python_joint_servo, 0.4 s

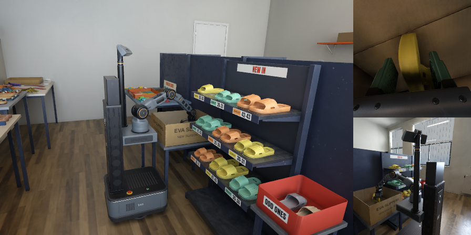R joints -14 60 73 0 40 25, 624 143 627, 12 3 -99, 19 98 5, 55. Torso joints 327. Base. Camera -360 -1817 1375, 37 89 -27, 93 -37 3
arm.servo_j([-0.248, 1.044, 1.280, -0.002, 0.697, 0.440])
arm.gripper.move(0.055)
torso.move(0.327)
base.move(0.000, 0.000, 0.000)

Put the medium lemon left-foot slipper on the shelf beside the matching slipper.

arm.servo_j([-0.248, 1.044, 1.280, -0.002, 0.696, 0.440])
arm.gripper.move(0.015)
